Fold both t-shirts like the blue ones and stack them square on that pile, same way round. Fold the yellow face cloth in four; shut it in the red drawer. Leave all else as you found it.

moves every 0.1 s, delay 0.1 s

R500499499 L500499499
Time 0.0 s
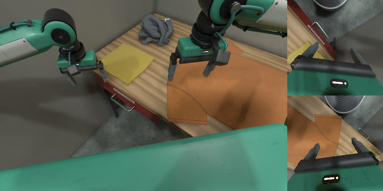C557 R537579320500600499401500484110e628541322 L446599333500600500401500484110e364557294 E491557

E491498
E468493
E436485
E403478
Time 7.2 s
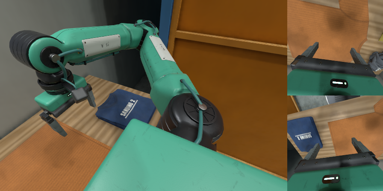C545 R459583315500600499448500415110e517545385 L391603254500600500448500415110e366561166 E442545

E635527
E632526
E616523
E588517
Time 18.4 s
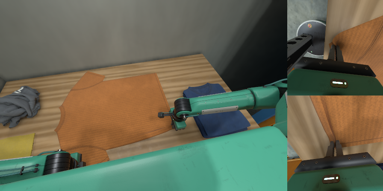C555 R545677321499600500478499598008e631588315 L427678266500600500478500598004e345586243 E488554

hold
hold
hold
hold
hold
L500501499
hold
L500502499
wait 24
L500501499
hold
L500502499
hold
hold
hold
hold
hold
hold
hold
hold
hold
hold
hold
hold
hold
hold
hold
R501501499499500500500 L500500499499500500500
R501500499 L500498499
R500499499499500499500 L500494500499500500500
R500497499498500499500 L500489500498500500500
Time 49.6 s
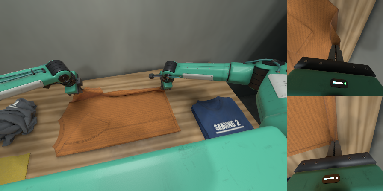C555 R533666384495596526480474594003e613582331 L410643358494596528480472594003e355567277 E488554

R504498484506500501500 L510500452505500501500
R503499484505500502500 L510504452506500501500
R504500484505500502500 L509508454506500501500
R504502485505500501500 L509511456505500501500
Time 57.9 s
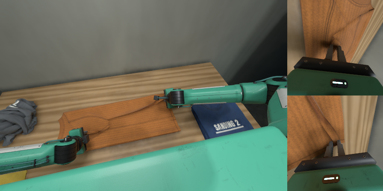C555 R536673367489584553482446582015e625590319 L421672308488582555483443581015e348588250 E488554

R502499493497500499500 L501499495496500499500
R503499487496500499500 L502499490495500499500e499495503
R504500482495500499500 L503500486494500499500
R504500480495500499500 L503500484494500499500
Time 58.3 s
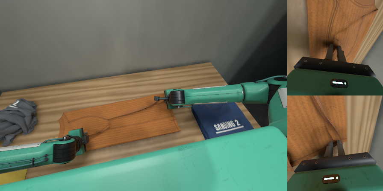C555 R537673363490587549482450585015e626590318 L422672305489586550482448584015e348587250 E488554

R504500480495500499500 L503500484494500498500
R504500482495500499500 L503500485494500498500
R503499486494500499503 L502499488492501498500
R502496490491500498500 L502497491490501498500
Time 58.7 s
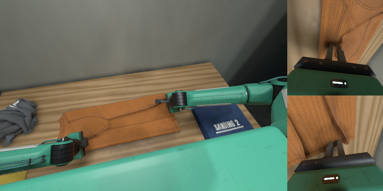C555 R539673355492591540481459589018e628589317 L423672298492591540481459589015e347585249 E488554

R502491493488500497505 L502493493488500498500
R501487494487500497500 L501490494487500498500
R501483494487500497506 L501487495488500498497
R501480495488501497500e496485510 L501484495488500498500
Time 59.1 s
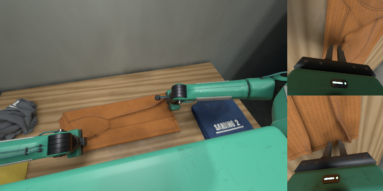C555 R540669352495597525480475595030e627585319 L423669296495597525480475595015e346582251 E488554

R501479496489501498504 L500484495488500498500
R500484498491500498500 L500487497491500498500
R500489499494500499500 L501491499495500498500
R500494499
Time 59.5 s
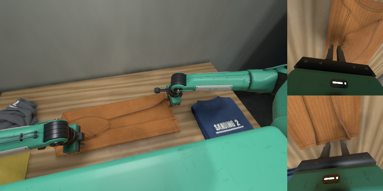C555 R540661351498600509480490597033e626580322 L424663295499600510479490597012e346576253 E488554

L500498499499500500503
hold
L500500499500500500496
L500500499
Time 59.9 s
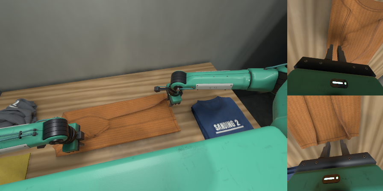C555 R540661351498600509480491598033e626579322 L424662295499600509479491597011e345576253 E488554

hold
hold
R499499505499499500496 L499499504
R498500512499499500487 L498500511499500500500e502497509
R496501522498500499500 L496501519498500500503e504496514
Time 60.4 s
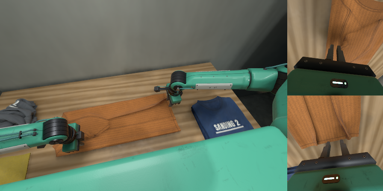C555 R539661352498600508479491597029e625579323 L423662296499600509479491597011e345576253 E488554

R495502529497500499492 L494501525498500500497e505496515
R495503530497500500500 L493502527497500500500
R496505528497500500496 L494503525497500500494
R496505524497500499500 L495503521497500500500
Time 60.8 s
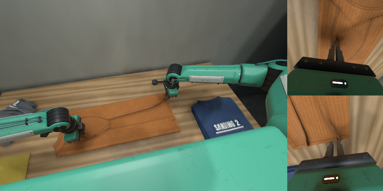C555 R538662364499600504479496598012e620580327 L421663306499600505479495598007e347575259 E488554

R496506519498500499500 L496504517
R498508513499500500500 L497506513498500500500
R499510508499500500493 L498509510499500500495
R499514506 L499513508500500500500
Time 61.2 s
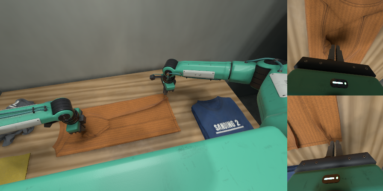C555 R536666373500600500479500598000e613582331 L419666315499600500479500598000e350576265 E488554

R499517505 L499516506
R499517504 L499515505
R499514502 L499513503
R500509500 L500508500
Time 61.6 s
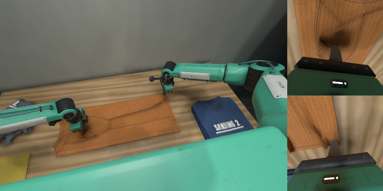C555 R535674376500600500479500598000e610586332 L418673318499600500479500598000e352579267 E488554

R501503497 L501503496
R502500492 L503500490
R503500488 L504499484
R504499485 L504499481
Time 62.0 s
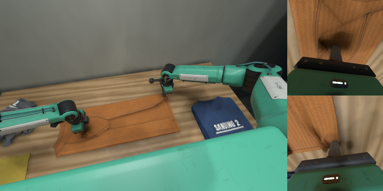C555 R536676374500600500479500598000e611587331 L419675315499600500479499598000e351580265 E488554

R504499483 L504499479e496498494
R504499483 L504499480
R503500484 L504499481
R503500485 L504499481
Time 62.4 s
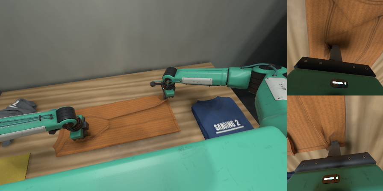C555 R537675367500600500479500598000e615586329 L421674307499600501479499598000e350579262 E488554

R504499485e505497498 L504499481
R504499485 L504499482
R503499485 L504499482
R503499486 L503499485
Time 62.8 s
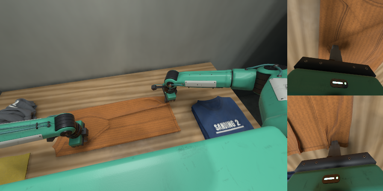C555 R538675362500600500479500598000e617585327 L422674300499600501479499598000e349580260 E488554

R503499488 L503498488
R503496489 L503496492
R503492491 L503492494
R504486492 L504487496
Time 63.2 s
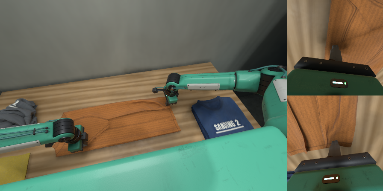C555 R540674356500600500479500598000e620584325 L424673295499600500479499598000e348580257 E488554

R505481493 L506483497
R506477494 L507480498
R506476495 L507479499
R504481496 L506483499e500493505
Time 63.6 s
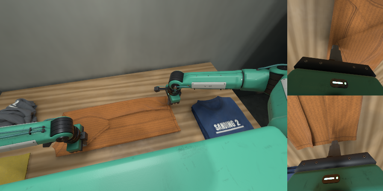C555 R542667354500600500479500598000e624581324 L426667294499600500479499598000e348578257 E488554

R502488498 L504489499e500493505
R501494499 L502494500
hold
R500499499 L500499499
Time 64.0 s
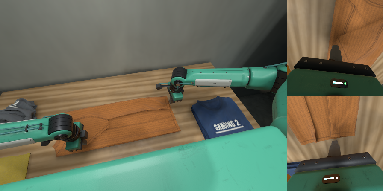C555 R543662353500600500479500598000e626579323 L427662294499600500479499598000e348576259 E488554

hold
hold
R500499498 L502499501500501500500
R501499496500501500500 L504498504500502500500
R502498494500503500500 L507497508500503500500
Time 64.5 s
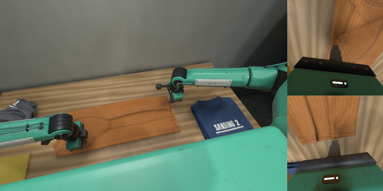C555 R543661352500600500480500598000e626579323 L428661295499600500480500598000e348576260 E488554

R502497492500505500510 L510496512500505500510
R502497490500507500507 L513495516500507500507
R502497487500509500509 L516493520500509500500
R503496485500511500500 L520492525500511500504
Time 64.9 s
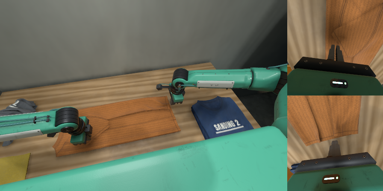C555 R544661348500600500490500600000e628579321 L434659302499600500491500600004e352577269 E488554

R503496483500512500511 L524492529500512500507
R503496481500514500500 L528492532500514500500
R504496479500515500504 L531491535500515499504
R504496479500516500500 L533492535501516499500e530496538
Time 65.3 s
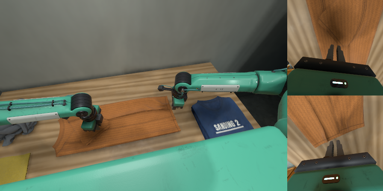C555 R545659340500600500511500599015e631579317 L445656317500600499512501599015e362576285 E488554

R503496480500517500503 L535493535501517500503e534495539
R503497481500517500500 L535494532500517500500
R502498482500517500503 L536495530500517499503
R501498485500517500500e503500497 L536497528501517499500
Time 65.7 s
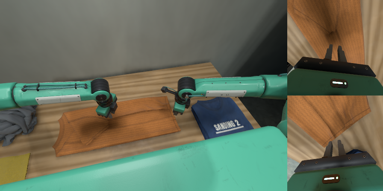C555 R546658333500600500533500594021e633580315 L459653330500600499534501594021e373575297 E488554

R501498486500517500503e502499498 L536497525501517500503
R501499488500516500500 L537498523501516500500
R500500490500515500503 L539499521501515500503
R500500491500515500500 L542501520500515500500
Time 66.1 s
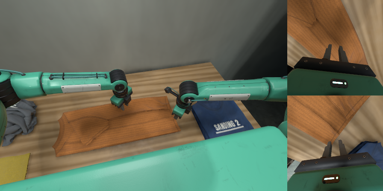C555 R547658327500600500559500581027e635580312 L478653343500600500559500581027e394575311 E488554

R500501491500515500503 L543502519500515499503e544501519
R499502491500515500500 L544504519501515499500
R498502492501515500500 L545505519501515500500
R499503493501514500500 L545507518501514500500
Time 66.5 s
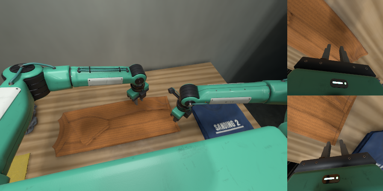C555 R546659324500600500576500565030e635582311 L498655352500600499576501565030e415577319 E488554

R499504493500514500504 L545507517501514499504
R499505493500514500500 L543509516501514499500
R498505493500515500500 L540510515501515499500
R498506495500515500500 L537510512501515500500e547505499
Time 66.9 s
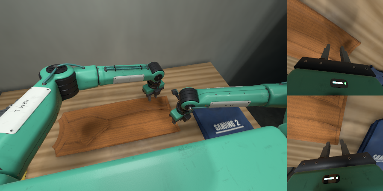C555 R546661321500600500589500546034e635585310 L517659360500600499589500546034e436581321 E488554

R498507496500514500500 L533511510501514500500
R499508497500514500500 L528512508501514499500
R499508498500513500503 L522512505501513499503
R498510498500509500500 L516513503501509500500
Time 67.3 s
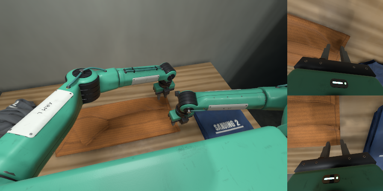C555 R546665320500600500596500529035e634587309 L529664364500600499596500528035e449583319 E488554

R499512498500504500500 L512514502501504500500
R499514498500502500500e497503502 L509514501
R499514499 L506513501501501500500
R499511500 L504511500
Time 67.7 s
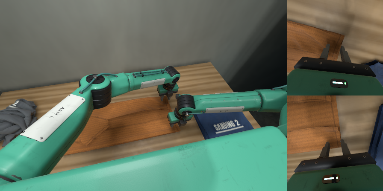C555 R545671320500600500598500522037e633590309 L535671365500600499598500522037e461588316 E488554

R499509498500501500500 L502509499
R499506499 L501504498500501499500
R499503499 L500501499
hold
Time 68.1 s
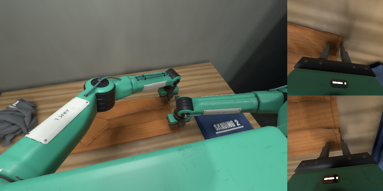C555 R545675320500600500598500521037e632591309 L535674365501600499598500521037e463590315 E488554

R499499499500500500497
R500499499500500500509
hold
hold
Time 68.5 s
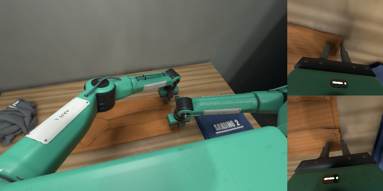C555 R546675320500600499598500521036e633591309 L536674365501600499598499521037e463590315 E488554

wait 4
L498498498
R499499499
hold
hold
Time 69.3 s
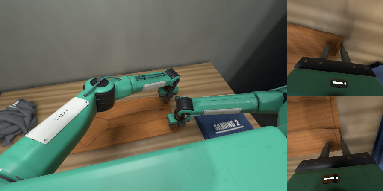C555 R545675320500600499598500521036e633591309 L535674365501600500598499521037e462590315 E488554

hold
L499499498
R499501499 L499500498
R499502499 L499502499
R500502499 L499502499
R500502499 L499501499
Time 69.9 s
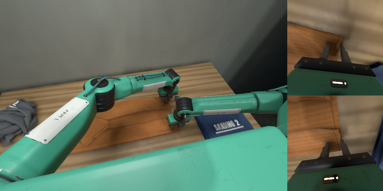C555 R545675320500600499598500521036e632592309 L535674365501600499598499521037e462590315 E488554

L499501499
R499501499501500500494 L499501499500500500493
R499502499 L499501499
L499501498
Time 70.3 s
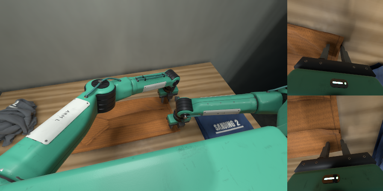C555 R545676320500600500598500521030e632592309 L535676365501600499598500521030e463591314 E488554

L499501498
R500501499500500500494 L499501499501500500494
hold
R500502499 L500500499500500500500
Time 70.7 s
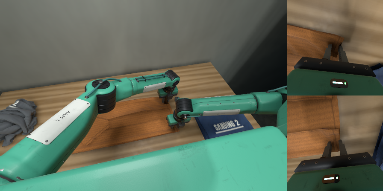C555 R545676320500600500598500521025e632592309 L535676365500600500598500521024e463591314 E488554

L500501499
R500501499500500499493 L499501499500500500494
L499501499
R499502499
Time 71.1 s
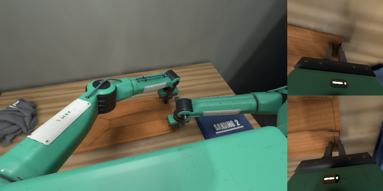C555 R546676320500600500598500521019e632592309 L535676366500600500598500521019e464591314 E488554

hold
R499501499500500500494 L500502499500500500493
hold
L500501498
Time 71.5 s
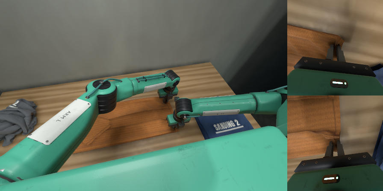C555 R546676320500600500598500521013e632593309 L535676366500600500598500521012e464591314 E488554

R500502499500500500497
R500502499500500500495 L500502499500500499496
hold
L500501498
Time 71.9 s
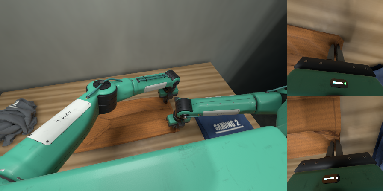C555 R546677320500600500598500521007e632593309 L535676366500600500598500521008e464591314 E488554

hold
R499501499
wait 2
R500502499500500500495
hold
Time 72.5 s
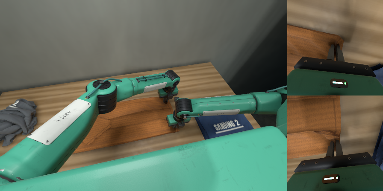C555 R546676320500600500598500521007e632593309 L535676366500600500598500521008e464591314 E488554

hold
R500501500
L500502498
R500502500
R500502499500500500500
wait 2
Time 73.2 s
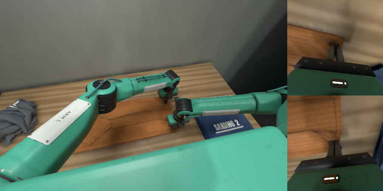C555 R545677320500600500598500521003e632593309 L535676366500600500598500521008e464591314 E488554

hold
hold
L500501499
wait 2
R500501500 L499502498
hold
R500502500
L500501498500500500495
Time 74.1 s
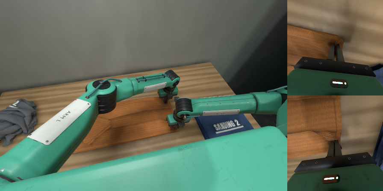C555 R545676320500600500598500521003e632593309 L535676366500600500598500521008e464591314 E488554

hold
L500502499
hold
hold
hold
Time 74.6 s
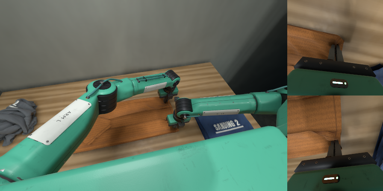C555 R545677321500600500598500521003e632593309 L535676366500600500598500521004e464591314 E488554

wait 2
R498498499 L498498498500500499500
R496494499500500499500 L495494498501500498500
R493488498501500498500 L492488497501500497500
R490482497501500497500 L489481497501500497500
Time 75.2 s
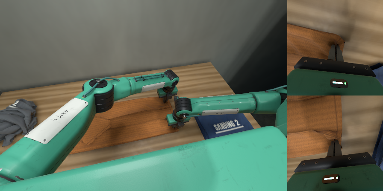C555 R544674320501600500598499521003e631593310 L533674365502600501598498521004e458590316 E488554

R488480496501500497500 L488479496500500497500
R489480496501500497500 L489480496500500497500
R489480497501500497500 L489480497501500497500
R490481497500501497500 L490481497501500497500
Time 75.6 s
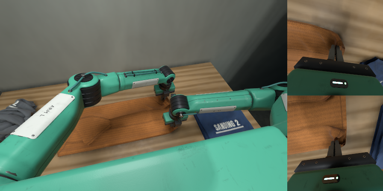C555 R540666319505600502598495521003e628593314 L530666364506600502598494521004e450587318 E488554

R492485497500501497500 L492485497
R495490498 L494490498500500498500
R497495498 L497495498
hold
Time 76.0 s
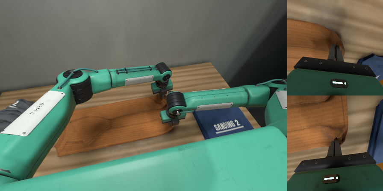C555 R537661318508600502598491520003e624593317 L527661363509600502597490521004e442585320 E488554

hold
hold
L499499499
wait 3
R498500499 L499499499e502497501
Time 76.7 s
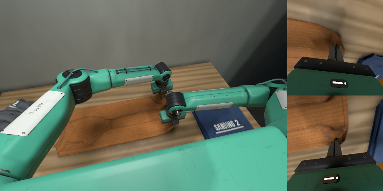C555 R537661318508600502598492520003e624593317 L527661363509600502597490521004e441585320 E488554

R496500499 L497499499 B500498500
R495499498 L495499499 B499496500
R494499499 L494499499 B499494500
R492499498 L492499498 B499493500
